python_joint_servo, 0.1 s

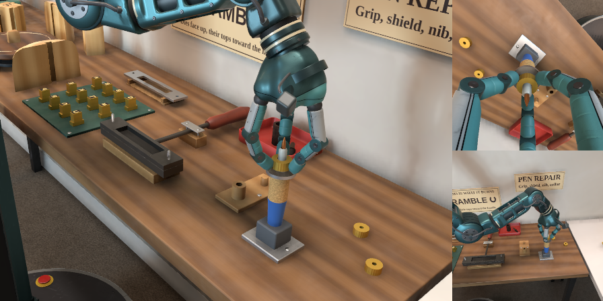R joints 13 25 84 -9 -71 -166, 567 -127 154, 0 0 -100, -90 44 0, 27, tips 0 -22 153, 18 10 153, -19 11 153. Torso joints 771. Base. Camera 622 -767 507, -18 86 -48, 97 23 5
arm.servo_j([0.223, 0.437, 1.474, -0.159, -1.233, -2.905])
arm.gripper.move(0.027)
arm.move_thumb(0.000, -0.022, 0.153)
arm.move_index(0.018, 0.010, 0.153)
arm.move_middle(-0.019, 0.011, 0.153)
torso.move(0.771)
base.move(0.000, 0.000, 0.000)

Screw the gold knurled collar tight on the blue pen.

arm.servo_j([0.171, 0.473, 1.410, -0.398, -1.314, -2.534])
arm.gripper.move(0.011)
arm.move_thumb(0.000, -0.013, 0.149)
arm.move_index(0.008, 0.005, 0.148)
arm.move_middle(-0.009, 0.005, 0.148)
